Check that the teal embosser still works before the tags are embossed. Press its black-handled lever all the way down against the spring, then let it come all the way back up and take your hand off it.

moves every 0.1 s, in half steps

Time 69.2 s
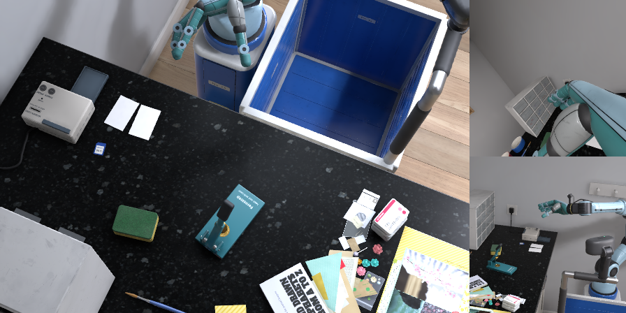C569 R493783413488540409401492509114t518487647i525624648m505625649r485625645l467623622e495789565

Rt505500500i500499500m500499500r500499500l500499500
Rt520508500i501501499m500483501r500488502l500489505
Rt519520502i501485504r499483503l496485507
Rt515537503i503483504m498487502r496483502l496485506
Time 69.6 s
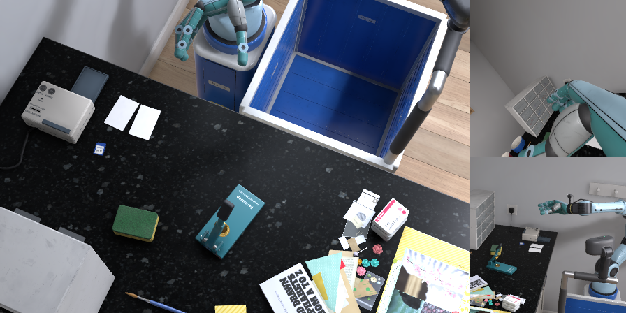C569 R493783413488540409401492509094t536501649i526617651m505609650r484611647l464611628e495789565

Rt508535501i503483503m498492503r496483501l497485505
Rt506534498i501483502m499492503r498484500l498484504
Rt507528496i499483501m500490502r500486500l499484503
Rt507519496i498483500m500488501r501488500l500484502
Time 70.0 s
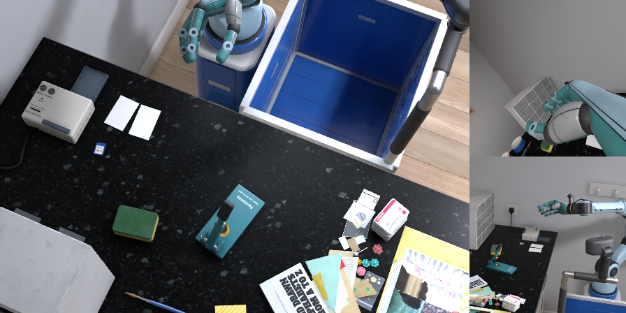C569 R493783413488540409401492509035t545543647i527593654m503599654r482592647l461591633e495789565

Rt507510497i499483499m500488500r501488500l501485500
Rt507503497i499483498m501487499r502489500l503487500
Rt507501498i499486498m501487499r502489499l503491499
Rt507500498i499486497m501488499r502488498l503493499
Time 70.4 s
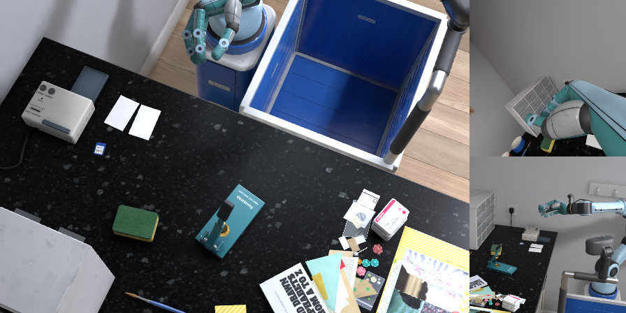C569 R493783413488540409401492509011t554549644i526573651m504582653r484578647l464575633e495789565

Rt507500498i499490497m500488498r501488498
Rt507500498i499494498m501488497r501490498l501496499
Rt507500498m501488497l501497499
R502502496502498503500t507500497l501498499
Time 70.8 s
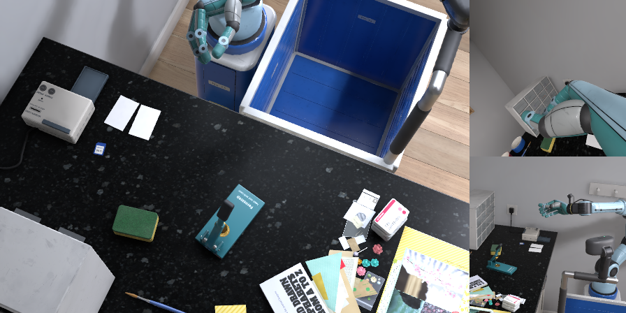C569 R493783413488540409401492509000t563549641i525565649m505567650r485566645l466570632e495789565

R511514480505494514500t507501497m500496499l501498499
R518528463511490526500t506501497l501498499
R525540448515486536500t506501498
R529542443516484540500t506501497
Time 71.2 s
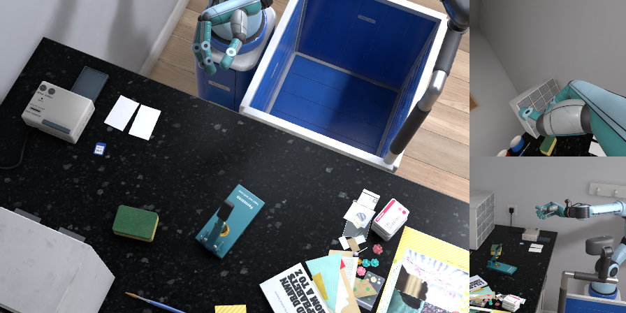C569 R496787408487544411403477503000t572550638i525565649m505565649r485566645l467568630e496788562

R529544441516482540500t506501497
R531546440517482542500t506501497
R528546439517482542500t506501497
R528546439515482543500t505501497
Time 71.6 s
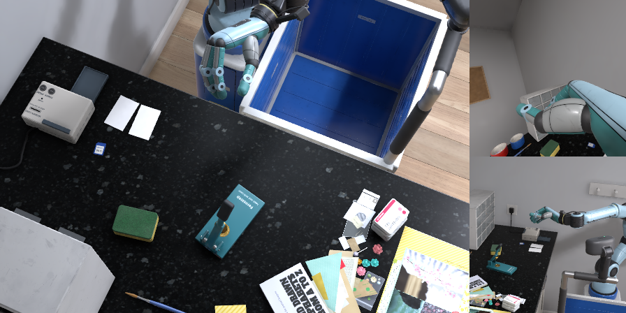C569 R501795398485549414411455490000t580551634i525565649m505565649r485566645l467568630e498787555

R527546440515482543500t505501497
R527546440515482543500t505501497
R525546438516482540500t505501497
R525546438516482540500t505501497
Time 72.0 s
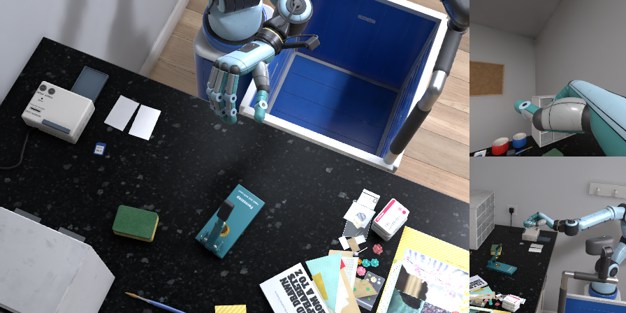C569 R506803388481553417427436476000t586553630i525565649m505565649r485566645l467568630e501787548

R524546437516482540500t505501496
R523546438517482542500t505502496
R522548436517482542500t505502496
R520548437515482543500t505502496
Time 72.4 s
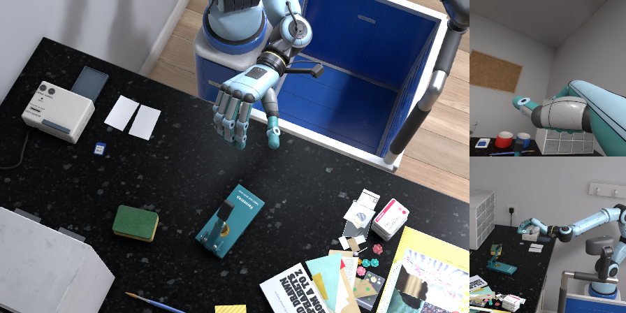C569 R509811377476555420447424463000t592555625i525565649m505565649r485566645l467568630e504787540

R517546437514482541500t505501496
R514544436514482541500t505501496
R510544437516482540500t505502496
R503540442515484536500t504502496
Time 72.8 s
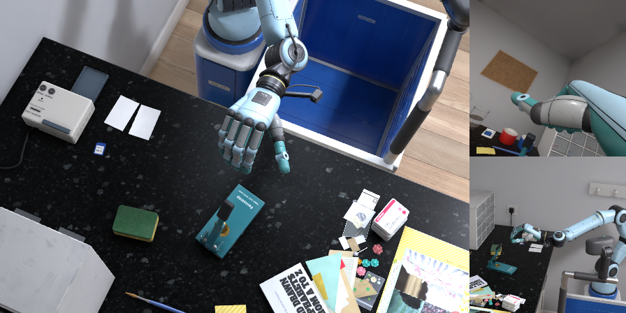C569 R511818367470556423471418452000t599557620i525565649m505565649r485566645l467568630e507787532

R501526460510488525500t504502496
Rt504502495
Rt504502495
Rt504502495
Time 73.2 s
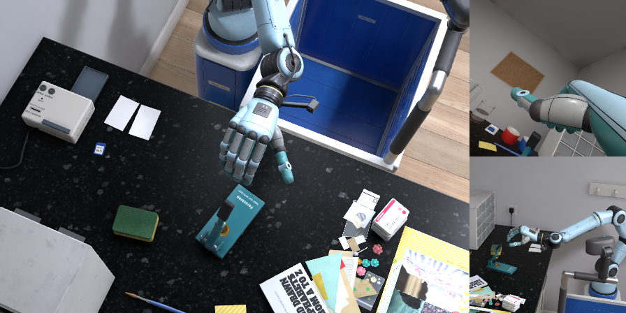C569 R512821363469556423479417448000t604559614i525565649m505565649r485566645l467568630e508788528

R500500500t504502495
Rt505502494
R493502486t507505490l502501499
R478506464500502500500t509507486l504501499
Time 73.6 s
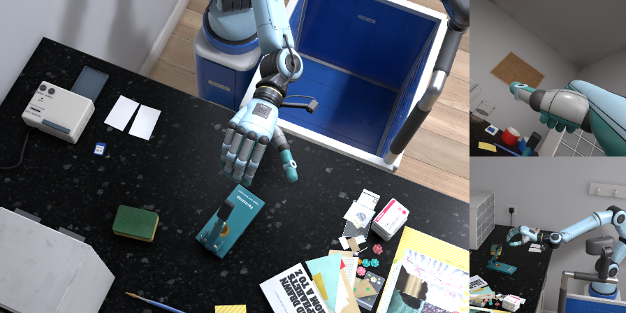C569 R511821362469556423479417448000t611564604i525565649m505565649r485566645l469568630e508788527

R462510441t508508484l504502499
R451512429t506506488l505501500
R449516430
R453524440t501501498
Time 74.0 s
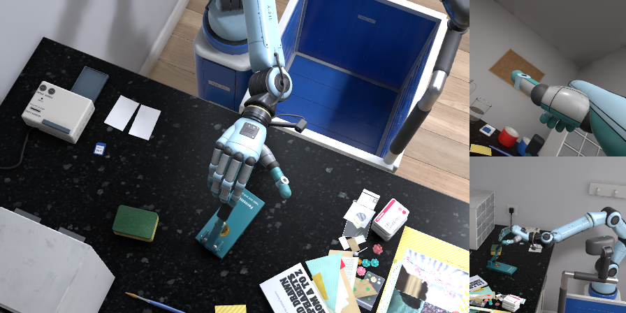C569 R504823351468556424479417448000t619571590i525565649m505565649r485566645l469570630e510789518

R464536455l505500499
R475544471
R489546488
R501540502
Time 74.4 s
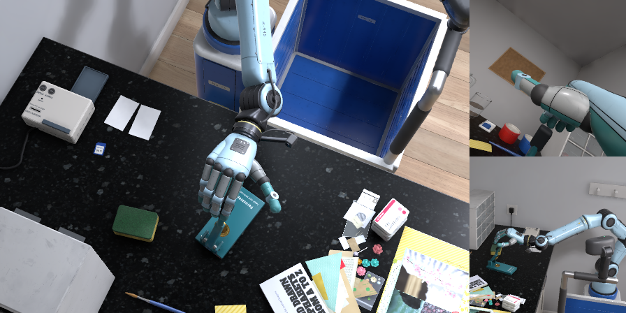C569 R500830346468556424479417448000t619571590i525565649m505565649r485566645l469570630e510793512

R513538515
R520532525500502500500
R526530533503502498500
R532528539506500498500i500499500
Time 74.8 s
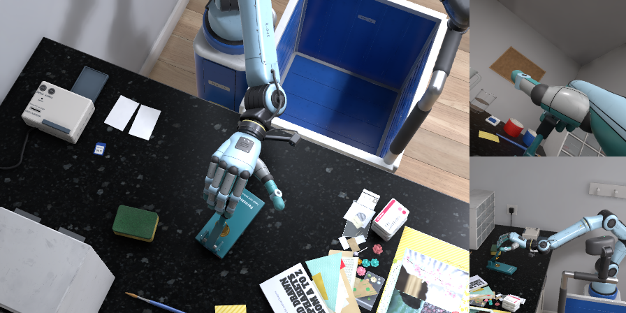C569 R503835350468556424478417448000t619571590i525566649m505565649r485566645l469570630e510794513

R535532544506500498500i500498500
R536540545508500497500i500496500
R535550544508500497500i500495500
R531556542508500497500i500495499
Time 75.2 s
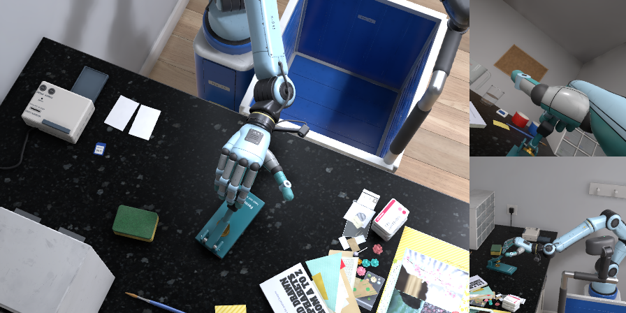C569 R509842358469560426477420445000t619571590i525564650m505565649r485566645l469570630e510794518

R527560535508500497500
R523558530508500497500i501504500
R518552522i501507501
R513546515505500497500i501507501
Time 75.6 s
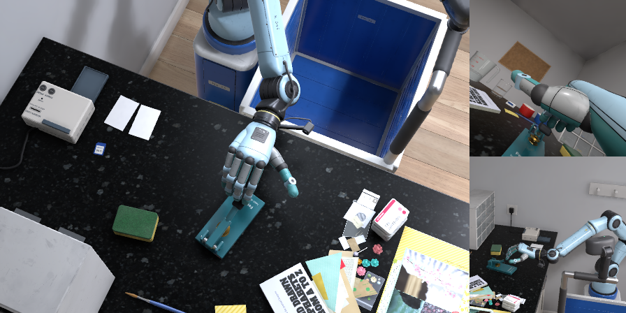C569 R512852363470562428476422442000t619571590i526568650m505566649r485566645l469570630e510795520

R508540509503500498500i500505500
R503534505i499499499m500498499
R501524502i499496499m500497499
Ri499495499m500496499
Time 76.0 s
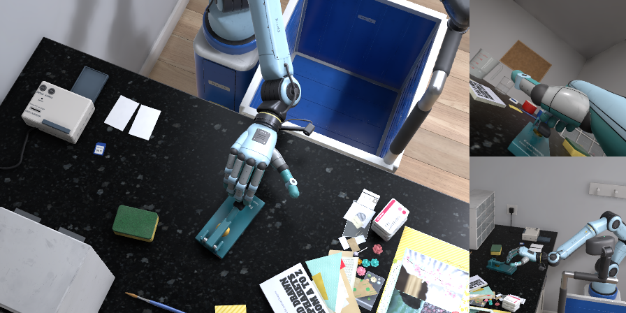C569 R513856364470563428476422442000t619571590i525567649m505567649r485566645l469570630e510796519

Ri500496500m500494499
Ri500498500m500492498
Ri500498500m501490497
Ri500497499m501489496
R499508498i500496499m501488495
R497494495i500497498m501488493
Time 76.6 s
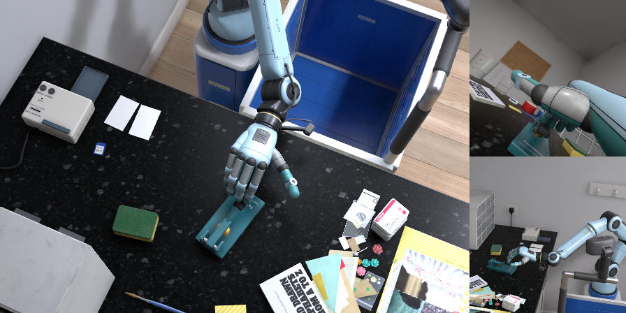C569 R513855364470563428476422442000t619571590i525564649m505565650r485566645l469570630e510796519

R494476492502500499500i499498498
R488454486498500501500i499500499m501491494
R482436478494500502500i500502501m500499498
R474428467492500503500i500502502m498509504
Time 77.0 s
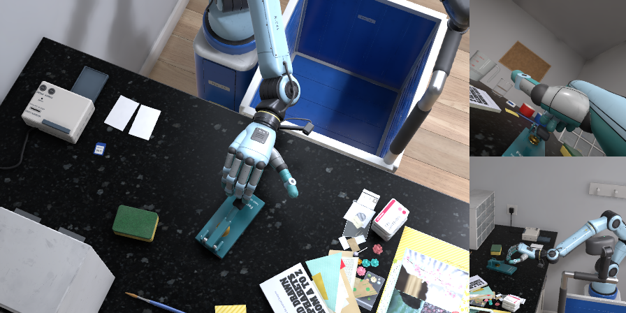C569 R512850362469562428476422443000t619571590i524563648m506556644r485566645l469570630e510795520

R469430458492500503500m497515507
R463434453492500503500i500501500m496515507e500488476
R460442450492500503500m498509504
R460456450492500503500i501500499m501498500
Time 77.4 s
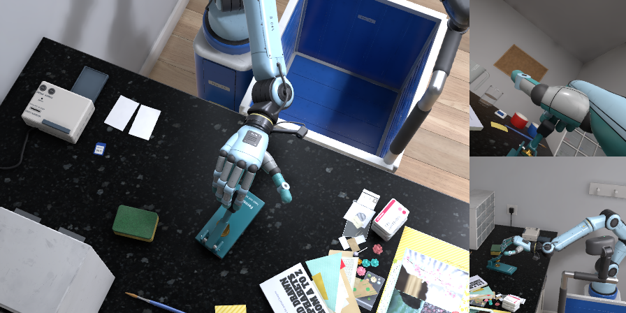C569 R506839354469559426477419446000t619571590i525565649m502573652r485566645l469570630e510793516

R463464453492500503500m503493498
R470470460i501499500m502493497
R478466472
R487458485m500498499
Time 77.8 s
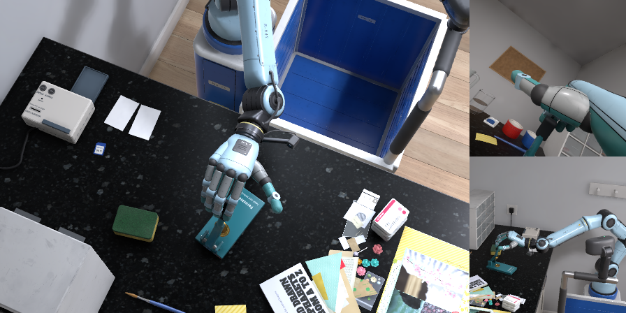C569 R501833347468557424478417448000t619571590i526565649m505566649r485566645l469570630e510793511

R497450499498500501500i499500500
R514446520
R530448536
R539454549
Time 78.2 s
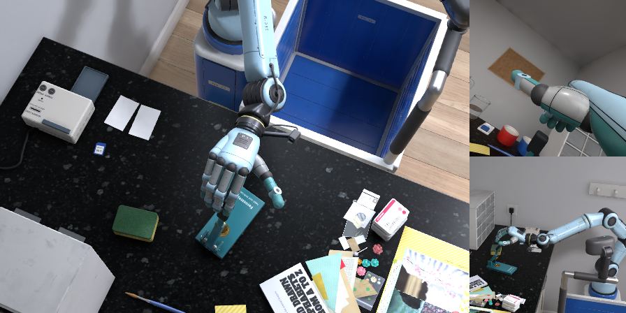C569 R502825349468556424479417448000t619571590i525564649m505565649r485566645l469570630e510791514

R540464550
R528482537
hold
hold
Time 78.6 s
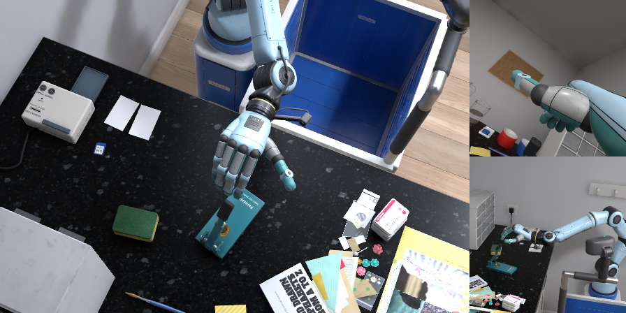C569 R507820355468556423479417449000t619571590i525564649m505565649r485566645l469570630e509789521

hold
R502498503t499498503i500503501m500504501r500503500l504503500
R512486524t486479526i500526500m500530500r501523500l500527500
R523472550t463462545i500533500m500528500r500531500l500531500
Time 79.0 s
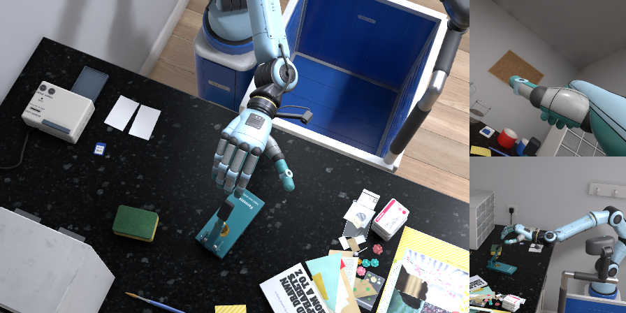C569 R508819357468556424479417449004t611558606i525579650m504582650r485579645l468586631e509788522

R532458575t432452549i500528499m500528499l500523500
R539452587t418458532i500519499m500518499r500520500l500512499
R541450591t441469513i500514500m500515500r500516500l500509498
R541450591t470479502i500513500m500513500r500515500l500512496
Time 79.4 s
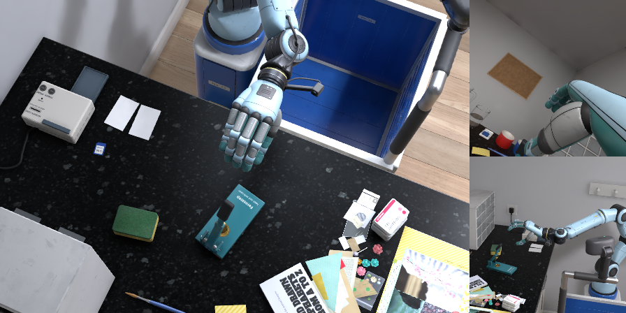C569 R514811372468555423479417449082t526507649i525607649m504607649r485607645l467606630e507786534

R538454583t489485499i500511500m500511500r500512500
R531460573t492488499i500511500m500511500r500511500l501509496
R521474548t496489499m500511500r500510500l500509496
Rt498491499i500505500m500509500r500509499
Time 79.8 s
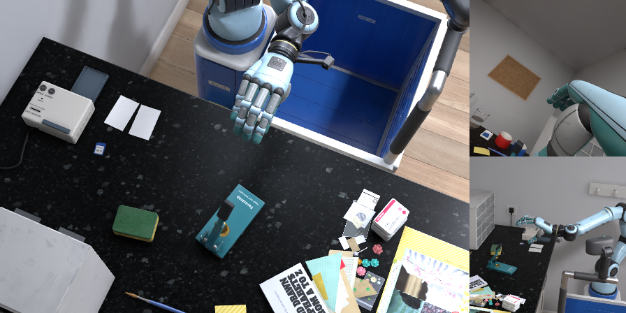C569 R518805383468555423479417449112t518491647i525620649m504621649r485622645l468616626e502785545

Ri500505499l499508496
R501500502l499505497
hold
hold
Rl499504498
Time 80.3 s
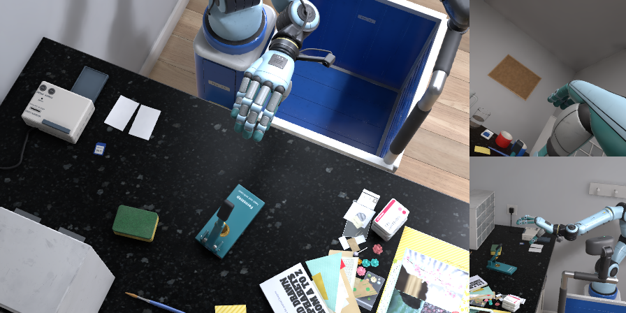C569 R519805383468556424479417449114t517487647i525624648m504625649r485625644l468619624e502785545

hold
hold
hold
hold
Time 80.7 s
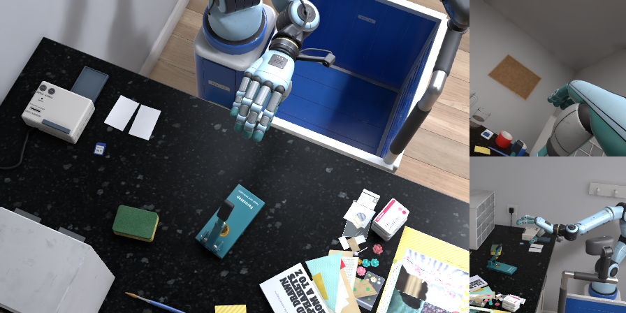C569 R519805383468556424479417448114t517487647i525624648m504625649r485625644l467623622e502785545

hold
hold
hold
hold
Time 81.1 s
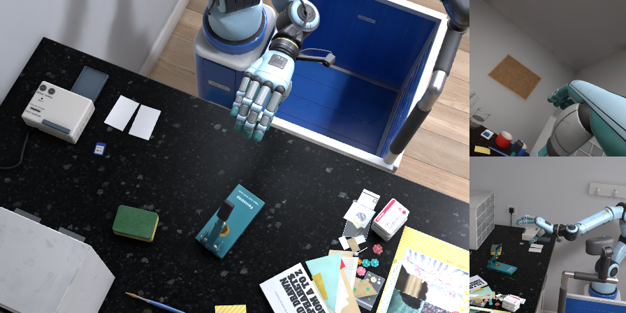C569 R519805383468556424479417448114t517487647i525624648m504625649r485625644l467623622e502785545

hold
hold
hold
hold
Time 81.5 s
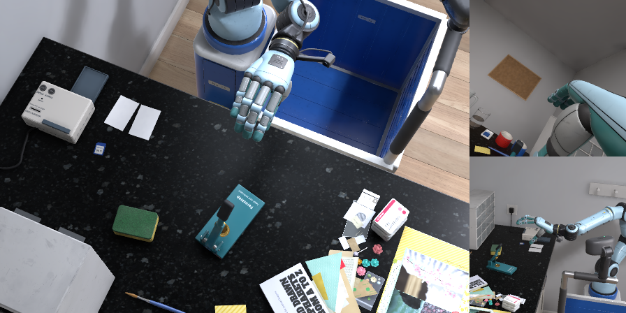C569 R519805383468556424479417448114t517487647i525624648m504625649r485625644l467623622e502785545

done
